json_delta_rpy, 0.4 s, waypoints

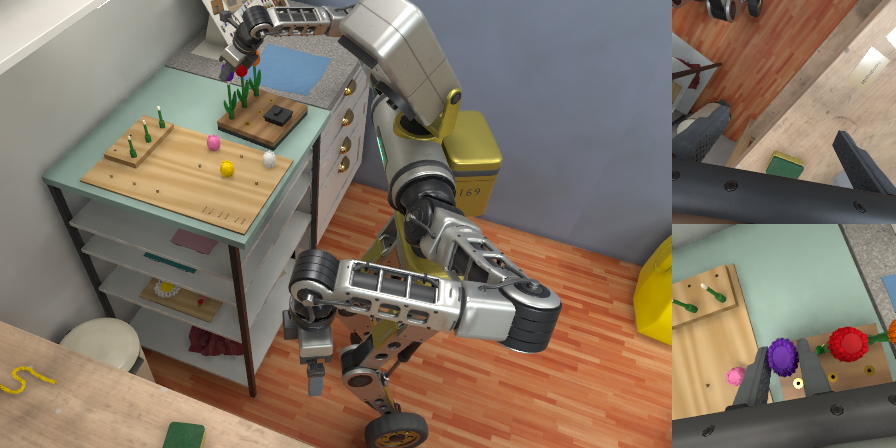R 446 -472 183, 43 -28 -86, -55 -84 0, 28. L 291 431 234, 0 0 -100, 0 100 0, 110. Base. Camera 342 889 1056, -11 -67 -74, -99 11 5

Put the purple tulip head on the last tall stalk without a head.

{"right": {"position": {"x": -0.1, "y": 0.6, "z": -17.5}, "rotation": {"roll": -0.4, "pitch": 0.3, "yaw": -0.1}, "grip": 0.40}, "base": {"forward": 0.2, "left": 0.0, "turn_left": 0.0}}
